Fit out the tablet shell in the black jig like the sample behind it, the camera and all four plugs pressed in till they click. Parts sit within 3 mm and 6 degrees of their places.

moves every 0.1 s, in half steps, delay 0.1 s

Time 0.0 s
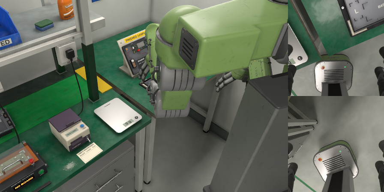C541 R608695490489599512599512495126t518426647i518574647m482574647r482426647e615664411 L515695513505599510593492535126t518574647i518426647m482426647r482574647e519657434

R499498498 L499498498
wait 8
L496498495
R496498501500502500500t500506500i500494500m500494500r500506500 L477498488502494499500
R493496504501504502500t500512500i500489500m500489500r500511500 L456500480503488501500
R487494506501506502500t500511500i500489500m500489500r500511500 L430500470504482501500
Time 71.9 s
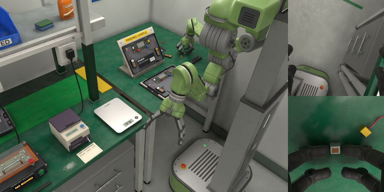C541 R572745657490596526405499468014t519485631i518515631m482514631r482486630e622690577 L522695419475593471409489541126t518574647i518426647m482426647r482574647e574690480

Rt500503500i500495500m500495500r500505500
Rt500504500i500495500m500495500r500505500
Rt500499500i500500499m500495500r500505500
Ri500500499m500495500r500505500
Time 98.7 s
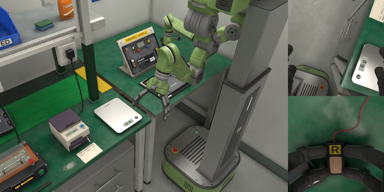C541 R541746650500600500512500401021t518481630i518517630m482518630r482482630e602689602 L509695452475593472410489542126t518574647i518426647m482426647r482574647e562690512

R502462499i500492496m500492496r500509495
R502444499t500505497i500491496m500491496r500510495
R501420497
R503404497
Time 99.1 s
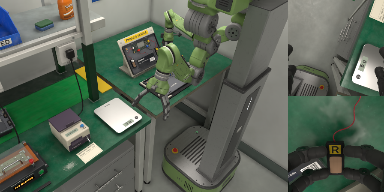C541 R541734649500600500512500401021t518481630i518517630m482518630r482482630e601686603 L509695452475593472410489542126t518574647i518426647m482426647r482574647e562690512

R505400494
R510408491
R516432484
R521458481
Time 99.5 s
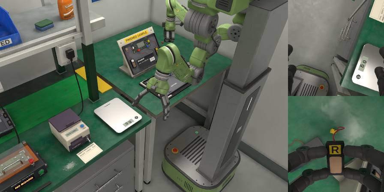C541 R543716648500600501512501401021t518481630i518517630m482518630r482482630e601678603 L509695452475593472410489542126t518574647i518426647m482426647r482574647e562690512

R517482486
R506494494
hold
hold
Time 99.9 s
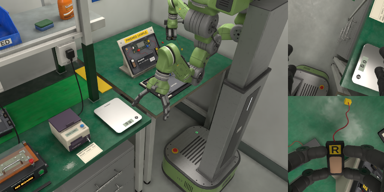C541 R545713646500600500512500401021t518481630i518517630m482518630r482482630e602677602 L509695452475593472410489542126t518574647i518426647m482426647r482574647e562690512

hold
R502492499e505476496 L502494499
R502478499e505462496 L502480499
R502464499e502458499 L502464499e497466499
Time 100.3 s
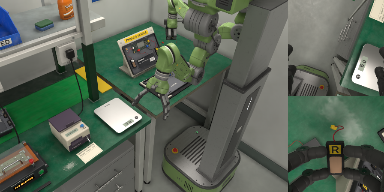C541 R544711646500600500512500401021t518481630i518517630m482518630r482482630e603672601 L509693452475593471410489542126t518574647i518426647m482426647r482574647e562687512

R504456499e502456499 L504456499e499458498
R502454499e500456500 L502454499e500456500
R502464499e500468500 L502464499e499466498
R502482499e502484499 L502482499e499484498
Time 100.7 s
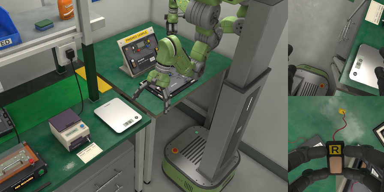C541 R544703646500600500512500401021t518481630i518517630m482518630r482482630e603664601 L509684452475593472410489542126t518574647i518426647m482426647r482574647e562679512

Re502496499 Le500496500
hold
hold
hold
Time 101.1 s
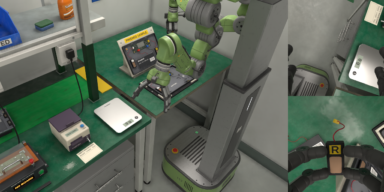C541 R544702646500600500512500401021t518481630i518517630m482518630r482482630e603663601 L509684452475593472410489542126t518574647i518426647m482426647r482574647e562679512

hold
B498496507
B495487522
B490476540
